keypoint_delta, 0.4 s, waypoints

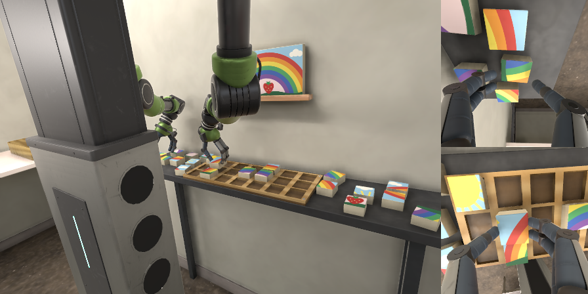R -47 345 959, 18 98 7, 81 -11 -58, 45, tips 0 -33 145, 12 29 147, -12 29 147. L -310 348 1149, -15 98 14, -68 0 -73, 59, tips 0 38 145, 12 -37 146, -12 -37 146. Base. Camera 408, -3 29 96, 100 10 0

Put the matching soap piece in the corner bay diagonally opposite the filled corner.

R496515499513498491489501508t500513498i500490498m500490498 L500525501496499494502499503t500503500i500497500m500497500 B500500500
